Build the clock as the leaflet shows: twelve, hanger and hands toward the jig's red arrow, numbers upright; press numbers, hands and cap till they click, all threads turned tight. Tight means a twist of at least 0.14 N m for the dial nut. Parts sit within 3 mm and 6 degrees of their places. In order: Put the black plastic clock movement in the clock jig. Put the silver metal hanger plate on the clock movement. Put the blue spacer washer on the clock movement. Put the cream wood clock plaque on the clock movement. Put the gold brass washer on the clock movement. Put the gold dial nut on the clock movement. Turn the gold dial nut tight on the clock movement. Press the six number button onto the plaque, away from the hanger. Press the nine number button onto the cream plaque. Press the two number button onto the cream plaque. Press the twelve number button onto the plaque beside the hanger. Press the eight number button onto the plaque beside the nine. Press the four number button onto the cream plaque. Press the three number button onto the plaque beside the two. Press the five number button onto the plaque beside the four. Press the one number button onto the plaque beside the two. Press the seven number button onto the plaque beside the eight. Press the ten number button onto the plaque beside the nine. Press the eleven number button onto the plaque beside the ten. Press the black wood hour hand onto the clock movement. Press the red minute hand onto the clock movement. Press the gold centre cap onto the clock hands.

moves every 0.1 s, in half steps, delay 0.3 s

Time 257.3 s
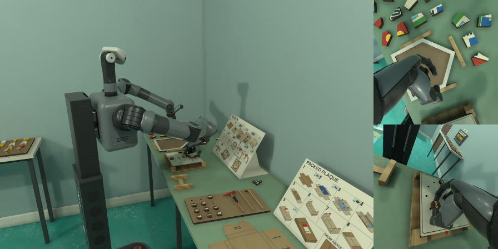C519 R500699658497600499402497522009t516528607i526564609m506544564r487542557e496626578 L475687740541571443528430434015t517475607i526432609m506456574r487460567e387593719

R502502500502502500500t502507498i499492497m500501499r500501499
R502508500502504500500t502508498i499491496
R500508500t503509497
R496508503500502500500i499490495
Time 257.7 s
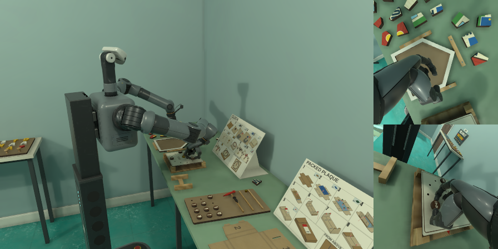C519 R500700658497600500402497522009t516528607i526564609m506544564r487542557e496626577 L475687740541571443528430434015t517475607i526432609m506456574r487460567e387593719

R497506505
R496504503
R500504500
R502506498
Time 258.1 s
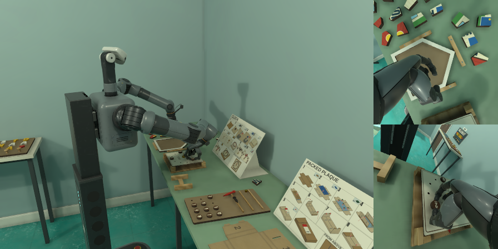C519 R499702658496600501403496524010t517528607i525564609m506545563r486543556e496627578 L475686740541571443528430434015t517475607i526432609m506456574r487460567e387593719

R502508498
R500508500
R500508500
R500510500
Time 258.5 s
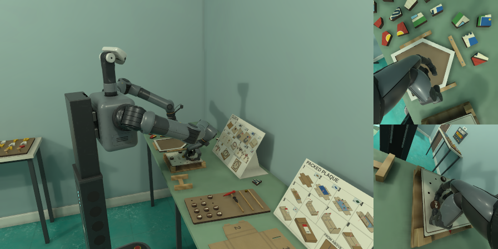C519 R500703658497600501403496524010t518528607i526564609m506545563r486543556e495627578 L475686740541571443528430434015t517475607i526432609m506456574r487460567e387593719

hold
hold
R502504498t501507498i499493497
R502502498t500502499i500497499
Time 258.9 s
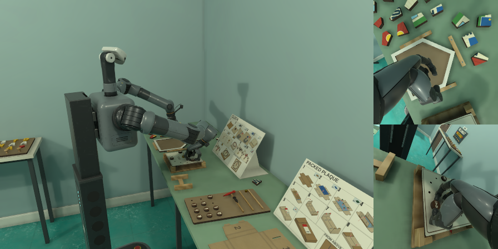C519 R499703658497600501403497524010t518528607i525564608m506545563r486543556e495628579 L475686740541571443528430434015t517475607i526432609m506456574r487460567e387593719

Rt500499500i500501500
R500500498t500498500i500501500
R500492498t500497501i500502500
R500482500t500498500
R500464500
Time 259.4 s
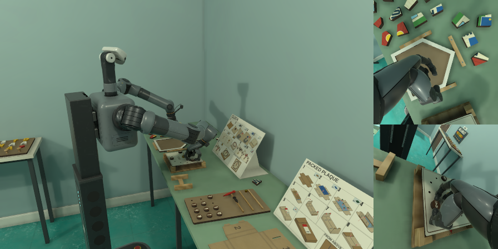C519 R500703658497600501403497524011t517527607i526565609m506545563r486543556e495628578 L475687740541571443528430434015t517475607i526432609m506456574r487460567e387593719

R501450496i500501500m500499503r500499503
R505452477500502500500m500500506r500498506e525478460
R510464454500506500500i500501500m500501507r500498507e528480438
R519480419500510500500t500500501m500500506r500498506e527488405
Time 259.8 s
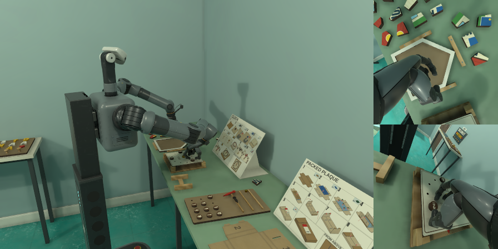C519 R500698658497600501403497524014t517525607i526567609m506545563r486543556e498625575 L475686740541571443528430434015t517475607i526432609m506456574r487460567e387593719

R525492391500514500500m500500505r500499505e520492380
R527500377500514500500m500499504e511490375
R527502375500514500500e501482379
R525502377498514500500
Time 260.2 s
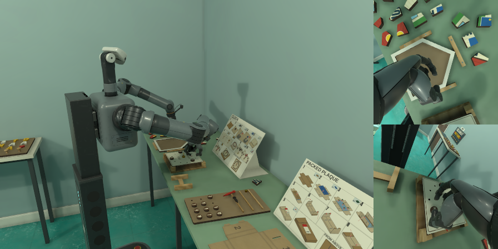C519 R503691645498600501404498529015t517525607i526568609m506545571r487540564e503622556 L475687740541571443528430434015t517475607i526432609m506456574r487460567e387593719

R528502379498516500500m500500501
R528502379500516500500
R527502377500514500500
R527500377498514500500e468458418
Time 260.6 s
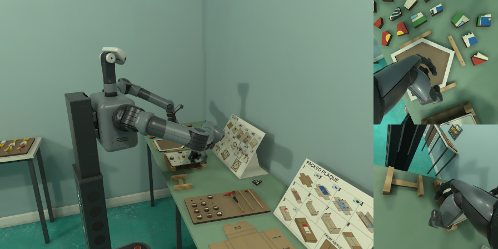C519 R508691618499600501408498540014t517525608i526568609m506544574r487540566e501618530 L475686740541571443528430434015t517475607i526432609m506456574r487460567e387593719

R528500379498514500500e466452426
R528500379498514500500
R528502379498514500500
R528502379498514500500
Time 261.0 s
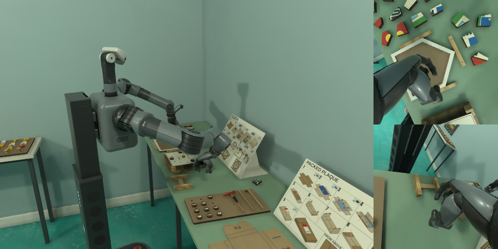C519 R515692591499600502414499550014t517525608i526568609m506544575r487540566e494609510 L475686740541571443528430434015t517475607i526432609m506456574r487460567e387593719

R529502377498514500500
R528502379498514500500
R528502379500516500500
R526508379500516500500
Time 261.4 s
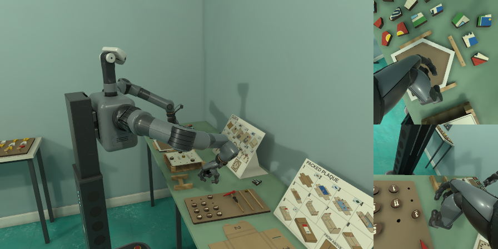C519 R521692565500600501420499560014t517525608i526568609m506544575r487540566e486601499 L475686740541571443528430434015t517475607i526432609m506456574r487460567e387593719

R525520388498516500500e489486491
R518546423498510500500e502514502
R511568460
R504566485
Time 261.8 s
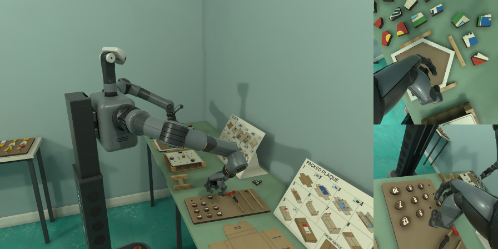C519 R526693538500600501428499569014t517525608i526568609m506544575r487540566e481596495 L475686740541571443528430434015t517475607i526432609m506456574r487460567e387593719

R502548498
R498526502
R498508500
hold
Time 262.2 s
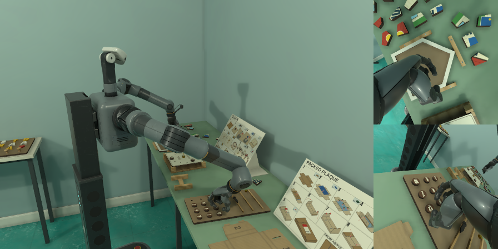C519 R529706530499600501430499571014t517525608i526568609m506544575r487540566e483604497 L476686740541571443528430434015t517475607i526432609m506456574r487460567e387593719

hold
R500506500
R498510502498502498500
R498514502
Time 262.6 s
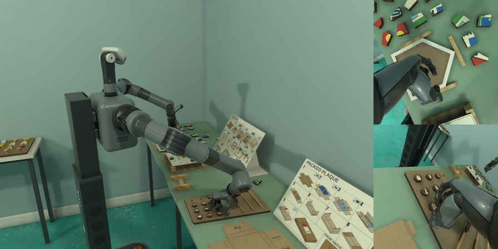C519 R528708530500600501430499571014t517525608i526568609m506544575r487540566e483605497 L475686740541571443528430434015t517475607i526432609m506456574r487460567e387593719

R500512500500500500500
R500508500
hold
hold
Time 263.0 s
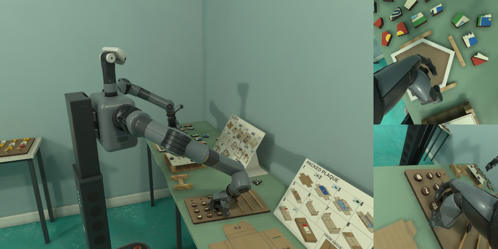C519 R528710530500600500430501572014t517525608i526568609m506544575r487540566e483606497 L475686740541571443528430434015t517475607i526432609m506456574r487460567e387593719

hold
R500498500t500503500i500497500
R498496500t500505500i500495500
hold
Rt500500499i500500499
Rt501502498i500498498m500500499r500500499
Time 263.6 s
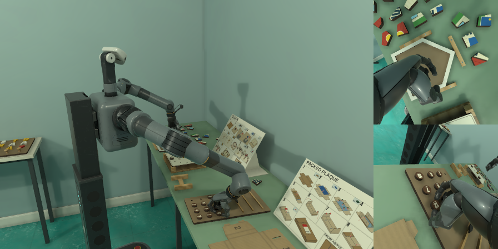C519 R528711530500600500430500571013t517526608i526566609m506544575r487540566e483606497 L475686740541571443528430434015t517475607i526432609m506456574r487460567e387593719

R500498500t501504498i500495498m500500497r500500497
R500492500t501505498i500495498
R500484500t501506498i500494498m500500497r500500497
R498470500m500500497r500500497
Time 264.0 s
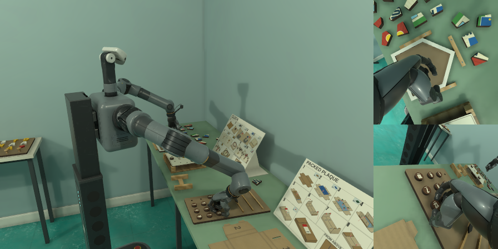C519 R528710530500600500430500571011t517527607i526565608m506544574r487540566e483606497 L475686740541571443528430434015t517475607i526432609m506456574r487460567e387593719

R498454502t501506499m500500497r500500497
R496430517m500500497r500500497
R495416537m500500497r500500497
R488440572
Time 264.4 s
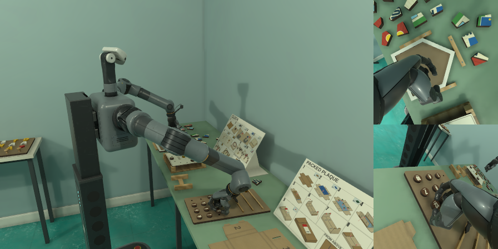C519 R528705531500600500430500571010t517528607i526564608m506544570r487540562e482602496 L475686740541571443528430434015t517475607i526432609m506456574r487460567e387593719

R482472605m500500497r500501498
R481494622502498502500e525516521
R483498624m500500497r500501499
R481500622
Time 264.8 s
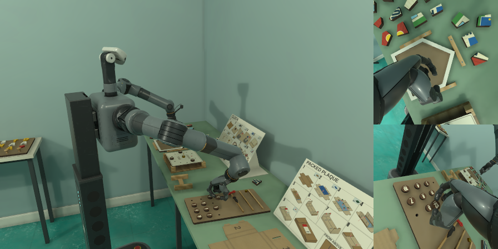C519 R526692542500600500430500571010t517528607i526564608m506544567r487540559e481596495 L475686740541571443528430434015t517475607i526432609m506456574r487460567e387593719

R479500622m500501498r500501499
R479498622502498500500
R481500622
R481500622e539538559
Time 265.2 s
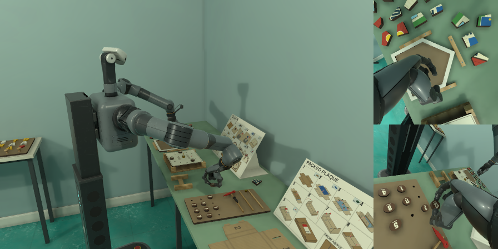C519 R522691569500600500429500571010t517528607i526564608m506544564r487541557e488602501 L475686740541571443528430434015t517475607i526432609m506456574r487460567e387593719

R481500622502498502500e537534565
R481498622e536532574
R481500622
R481498622
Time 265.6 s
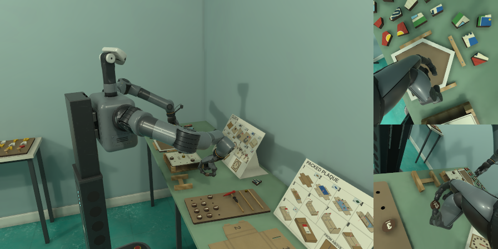C519 R518691596499600500428499570010t517528607i526564608m506545563r487542557e496611514 L475686740541571443528430434015t517475607i526432609m506456574r487460567e387593719

R479500622502498500500
R480500620
R481500622e512518601
R481498622502500500500e507510608
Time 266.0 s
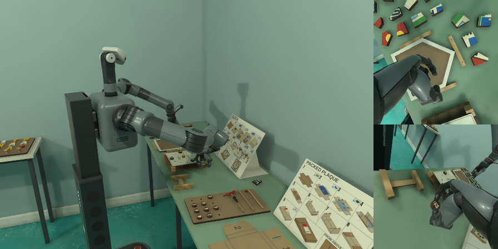C519 R513691623498600501428498569010t517528607i526564608m506545563r487542557e502618533 L475686740541571443528430434015t517475607i526432609m506456574r487460567e387593719

R480500620
R481500622502498500500
R480502618
R483514599
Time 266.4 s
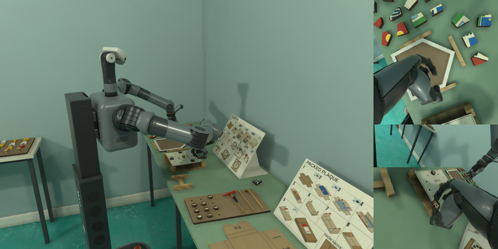C519 R509691649498600501427498568010t517528607i526564608m506545563r487542557e503622556 L475686740541571443528430434015t517475607i526432609m506456574r487460567e387593719

R490530574502500500500
R496540541
R500540514
R502526500
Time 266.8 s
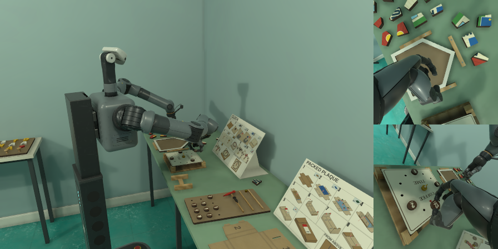C519 R505693673498600501426498567010t517528607i526564608m506545563r487542557e496624580 L475687740541571443528430434015t517475607i526432609m506456574r487460567e387593719

hold
hold
hold
R500506500500506500500t502507498i499493498r500501500
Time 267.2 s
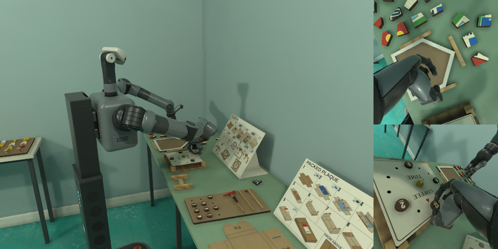C519 R504700677497600502426497567010t517528607i526564608m506545563r487542557e493626584 L475686740541571443528430434015t517475607i526432609m506456574r487460567e387593719

R500510500500512500500t502508497i499492497e507500489
R500510500500510500500t502509497
R500508502i499491496
R499506504
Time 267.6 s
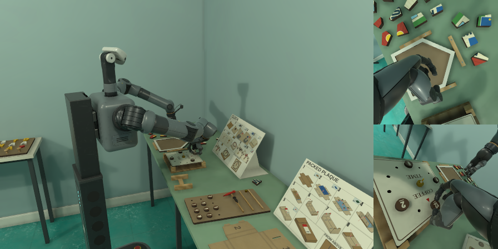C519 R504701677498600502428497570010t517528607i526564609m506545563r486543557e494627583 L475687740541571443528430434015t517475607i526432609m506456574r487460567e387593719

R499504504
R500504502
R502504498
R499506496
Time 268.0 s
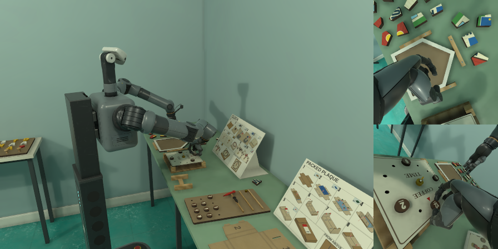C519 R504702677498600502430497572010t517528607i526564609m506545563r486543557e493627584 L475686740541571443528430434015t517475607i526432609m506456574r487460567e387593719

R500510498
R500512498
R500512498
hold
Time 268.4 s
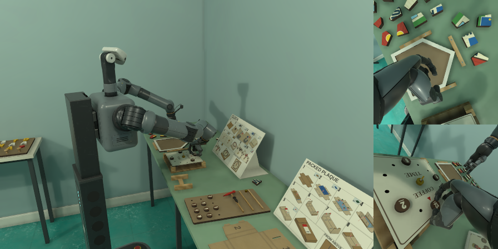C519 R504703677498600502430497572010t516528607i526564609m506545563r486543557e493627584 L475686740541571443528430434015t517475607i526432609m506456574r487460567e387593719

hold
R502506498t502505499i500495498
R502504498t500500501i500499500
R502502498t500499500i500501500
R500500498t500498500i500502500
R500494498t500497501i500502500
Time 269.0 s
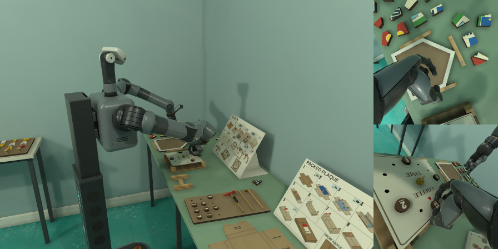C519 R504703677498600502430497572010t517528607i526564609m506545563r486543557e492627584 L475686740541571443528430434015t517475607i526432609m506456574r487460567e387593719

R500484500t500498500
R500466500
R499452496i500501500m500499503r500499502
R503452475t501500500m500500506r500498506
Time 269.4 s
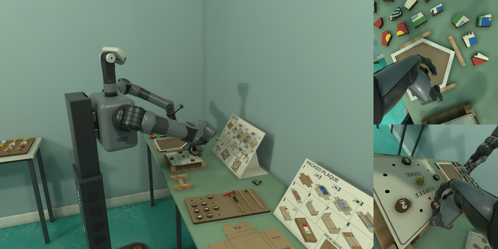C519 R504702677498600502430497572014t516525608i526567609m506545563r486543557e493627583 L475687740541571443528430434015t517475607i526432609m506456574r487460567e387593719

R503462451m500500506r500497507e534482437
R506480414500498500500m500500506r500499506e535486406
R510494382m500500505r500500504e532492380
R510500367498496500500m500499505r500500503e521492374
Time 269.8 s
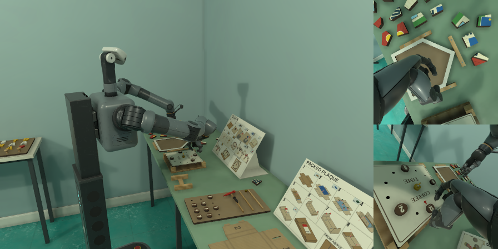C519 R505693674498600502430497572015t517525607i526568609m506545567r487541560e499623574 L475687740541571443528430434015t517475607i526432609m506456574r487460567e387593719

R510500365e509486378
R508500370
R508502370498496500500
R508502368
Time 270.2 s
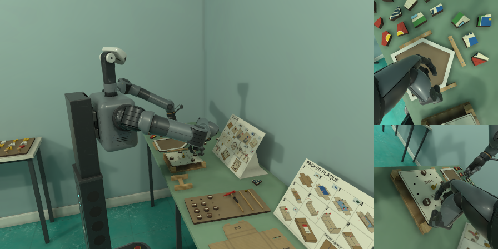C519 R507691649499600502429498570014t517525607i526568609m506544574r487540566e504621547 L476686740541571443528430434015t517475607i526432609m506456574r487460567e387593719

R510502367e476466400
R510502367498496500500
R510502367
R510500369498496500500
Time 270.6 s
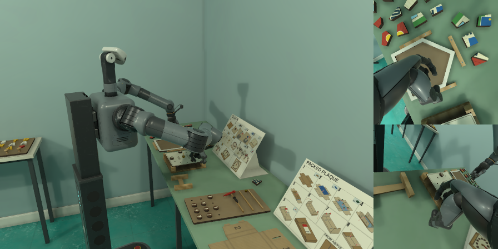C519 R508691620499600501428499569014t517525607i526568609m506544574r487540566e500615523 L475686740541571443528430434015t517475607i526432609m506456574r487460567e387593719

R510502367
R510502367498496500500
R510500367e459444451
R510500369498496500500
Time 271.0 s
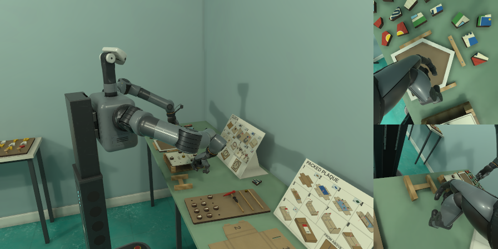C519 R510691592500600501426499568014t517525607i526568609m506544574r487540566e491606505 L475686740541571443528430434015t517475607i526432609m506456574r487460567e387593719

R510502369
R510508369498498500500
R509516378498496500500
R506542412
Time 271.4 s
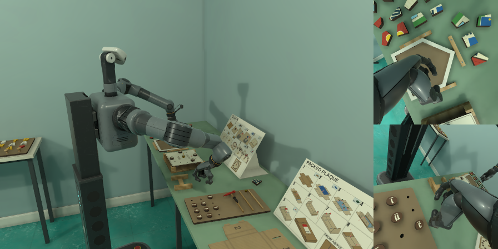C519 R512692563500600501425500566014t517525607i526568609m506544574r487540566e481594495 L475686740541571443528430434015t517475607i526432609m506456574r487460567e387593719

R503566451
R501566482
R501550496
R500528500
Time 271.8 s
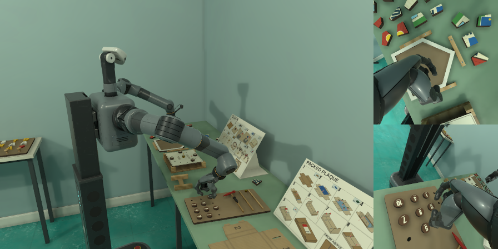C519 R514698541500600501424500565014t517525607i526568609m506544574r487540566e479594493 L475686740541571443528430434015t517475607i526432609m506456574r487460567e387593719

hold
hold
hold
R500508500500502500500
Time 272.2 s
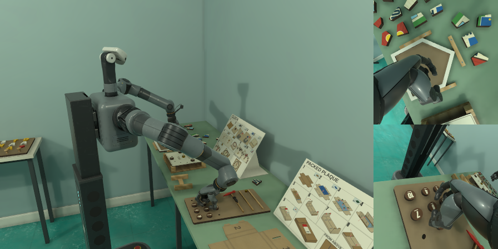C519 R514707539500600500424500565014t517525607i526568609m506544574r487540566e480599494 L475686740541571443528430434015t517475607i526432609m506456574r487460567e387593719

R498518500
R498520500
R500514500
R500508500
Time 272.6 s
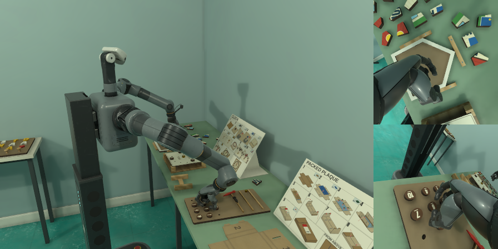C519 R514708539500600500424500565014t517525607i526568609m506544574r487540566e480600494 L475686740541571443528430434015t517475607i526432609m506456574r487460567e387593719

hold
hold
R498498498t500505500i500496500
R498496500
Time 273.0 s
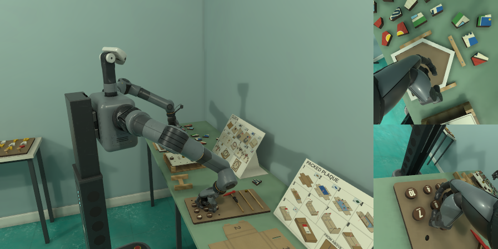C519 R514711540500600500424500565014t517525607i526567608m506544574r487540566e481602495 L475686740541571443528430434015t517475607i526432609m506456574r487460567e387593719

Ri500495500
Rt500499500i500499500
R498498500t501502499i500498499m500500499r500500499
Rt501505498i500496497m500500497r500500497
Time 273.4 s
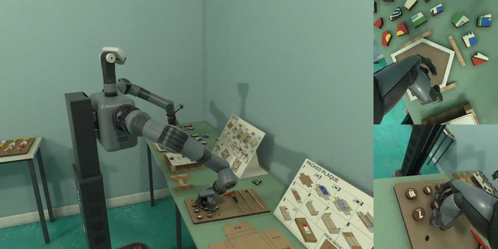C519 R513710539500600500424500565010t517527608i526565609m506544574r487540566e480601494 L475686740541571443528430434015t517475607i526432609m506456574r487460567e387593719

R500494500
R500484500t501506498i500494498m500500497r500500497
R500468500t501506498m500500497r500500497
R498452502m500500497r500500497
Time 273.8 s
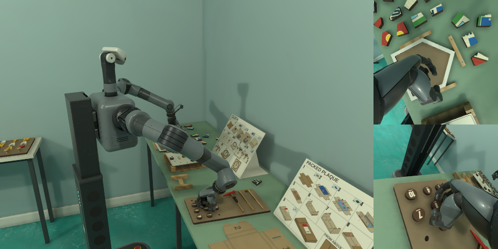C519 R513710539500600500424500565010t517527607i526564608m506544572r487540564e480601494 L475686740541571443528430434015t517475607i526432609m506456574r487460567e387593719

R495430519m500500497r500500497
R487418540m500500497r500500497
R478442574
R468474605500498502500m500500497r500501498e518504514
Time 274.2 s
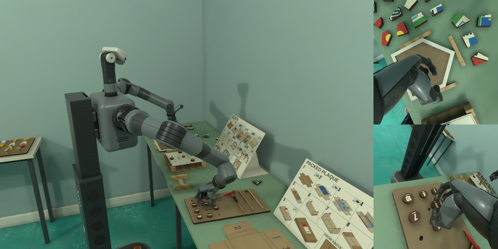C519 R513699541500600500424500565009t517528607i526564609m506544569r487540561e478593493 L475686740541571443528430434015t517475607i526432609m506456574r487460567e387593719

R466494620e531528522
R466500622
R464502622502500502500m500501498r500501499
R464498622
